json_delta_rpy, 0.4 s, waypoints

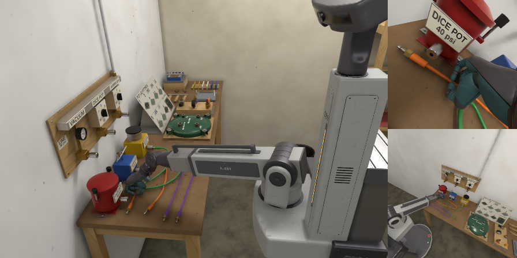R 692 -153 -5, 1 5 -100, 100 1 1, 0, tips 19 38 103, 23 56 104, 6 35 83, -8 31 75, -18 32 67. Base. Camera 203 859 925, 16 -86 -48, -99 -15 -6

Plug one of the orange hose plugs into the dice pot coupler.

{"arm": {"position": {"x": -0.8, "y": 0.1, "z": -1.7}, "rotation": {"roll": -0.1, "pitch": 0.1, "yaw": 0.1}, "thumb": {"thumb_x": -0.4, "thumb_y": 9.6, "thumb_z": -4.5}, "index": {"index_x": -1.8, "index_y": -9.5, "index_z": -5.9}, "middle": {"middle_x": 0.7, "middle_y": -2.1, "middle_z": -6.3}, "ring": {"ring_x": 0.1, "ring_y": -1.6, "ring_z": -5.8}, "little": {"little_x": 1.7, "little_y": -1.6, "little_z": -6.3}}, "base": {"forward": -0.1, "left": 0.1, "turn_left": 0.0}}
